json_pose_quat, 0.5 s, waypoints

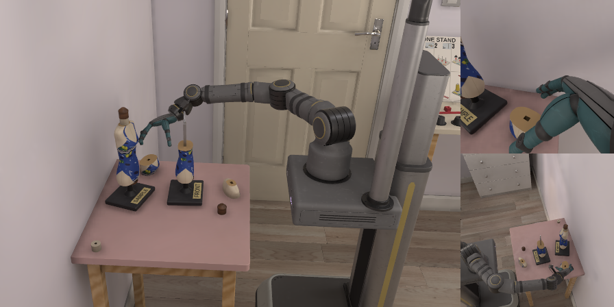R 624 -147 840, 7 70 -71, 99 -11 -1, 81, tips 12 -11 103, 20 89 104, 5 89 105. Base. Camera 343 1286 1627, 1 -87 -50, -100 -3 3
{"arm": {"position": [0.624, -0.147, 0.840], "rotation": [0.258, -0.689, -0.615, -0.284], "gripper": 0.081, "thumb": [0.012, -0.011, 0.103], "index": [0.020, 0.089, 0.104], "middle": [0.005, 0.089, 0.105]}, "base": [0.000, 0.000, 0.000]}

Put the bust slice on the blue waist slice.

{"arm": {"position": [0.638, -0.150, 0.829], "rotation": [0.251, -0.697, -0.607, -0.289], "thumb": [0.012, -0.011, 0.104]}}
